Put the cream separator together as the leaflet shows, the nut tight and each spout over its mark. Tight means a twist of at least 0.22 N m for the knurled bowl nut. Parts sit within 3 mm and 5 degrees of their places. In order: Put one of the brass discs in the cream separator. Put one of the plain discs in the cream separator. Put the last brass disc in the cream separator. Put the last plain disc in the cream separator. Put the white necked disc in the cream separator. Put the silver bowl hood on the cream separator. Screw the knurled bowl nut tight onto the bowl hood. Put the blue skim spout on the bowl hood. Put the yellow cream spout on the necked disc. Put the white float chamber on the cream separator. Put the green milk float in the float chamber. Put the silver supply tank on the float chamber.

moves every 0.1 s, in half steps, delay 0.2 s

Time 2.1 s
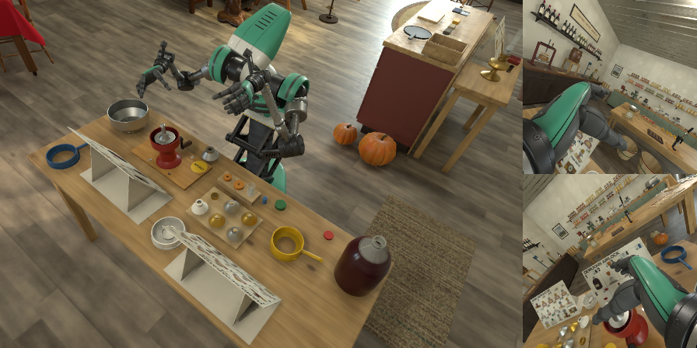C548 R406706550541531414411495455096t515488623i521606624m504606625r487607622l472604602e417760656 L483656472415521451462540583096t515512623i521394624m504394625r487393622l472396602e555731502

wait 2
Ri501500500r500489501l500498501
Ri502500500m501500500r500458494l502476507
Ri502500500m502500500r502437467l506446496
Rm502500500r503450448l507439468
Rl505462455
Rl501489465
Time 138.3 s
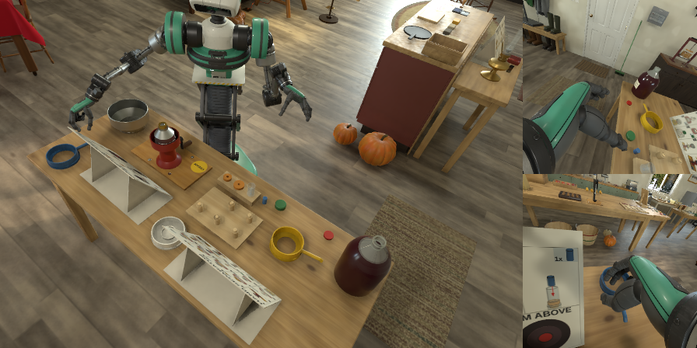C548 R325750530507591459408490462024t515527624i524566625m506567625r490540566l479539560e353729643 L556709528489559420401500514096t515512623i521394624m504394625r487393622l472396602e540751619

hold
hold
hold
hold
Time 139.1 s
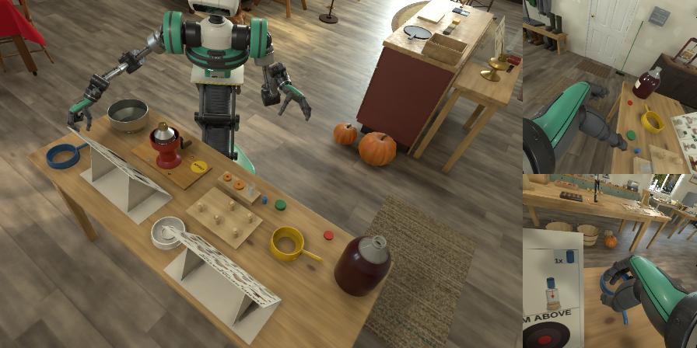C548 R324750529507591459408490462024t515527624i524566625m506567625r490540566l479539560e351729642 L556709528489559420401500514096t515512623i521394624m504394625r487393622l472396602e538751620

R414540506479522490500
R404546509477524492500e516520499
R401548508477524492500e513516491
R399546509476526490500e513514481
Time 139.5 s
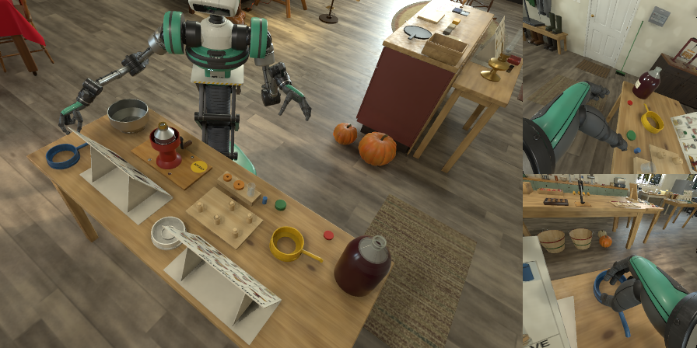C548 R309757530506585447404491475024t515527624i524566625m506567625r490540566l479539560e354733643 L556709529489559420401500514096t515512623i521394624m504394625r487393622l472396602e538751620

R401546508476526490500e514512471
R405546508477526492500e511508463
R410544507478524493500e507504458
R426534506481520494500e504498461
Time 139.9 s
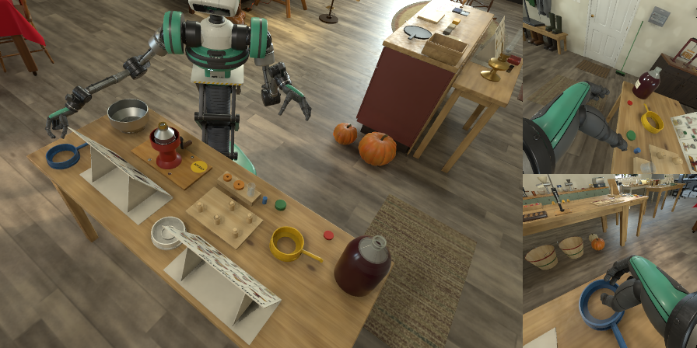C548 R286767531501574432400496495024t515527624i524566625m506567625r490540566l479539560e357736637 L556709529489559420401500514096t515512623i521394624m504394625r487393622l472396602e538751620

R446524503487516495500e501496467
R472512502
R490504502
R498498501
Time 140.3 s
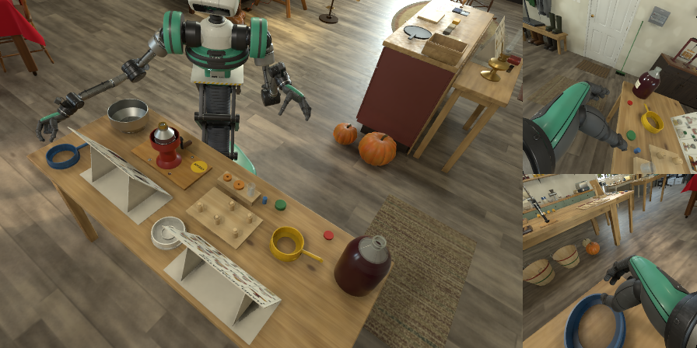C548 R275773532496567426400500506024t515527624i524566625m506567625r490540566l479539560e357735632 L556709528489559420401500514096t515512623i521394624m504394625r487393622l472396602e538751620

hold
hold
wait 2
R501518484
R501540470
